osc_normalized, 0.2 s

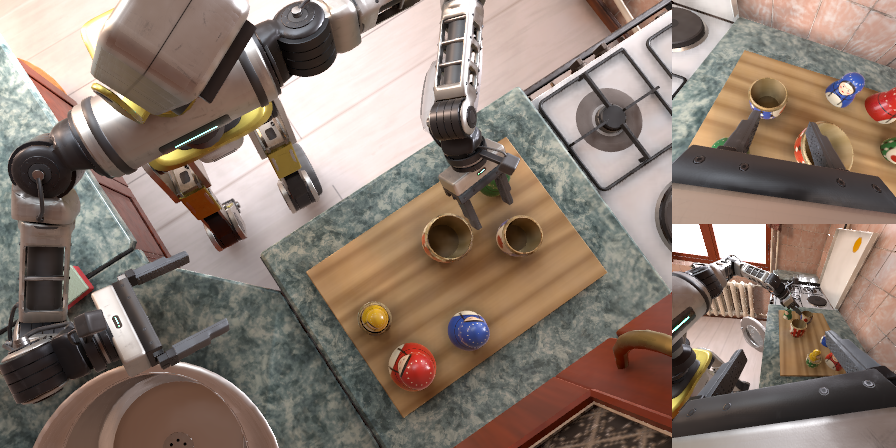R 342 -85 350, -1 93 -37, 93 14 33, 110. L 425 398 124, 74 13 -66, 18 -98 0, 64. Base. Camera 433 79 1065, -12 6 -99, 47 88 0

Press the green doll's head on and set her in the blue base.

[0.000, 0.000, 0.000, 0.000, 0.000, 0.000, -1.00, -0.158, 0.217, -0.038, 0.001, 0.006, 0.072, -0.17, 0.000, 0.000, 0.000]
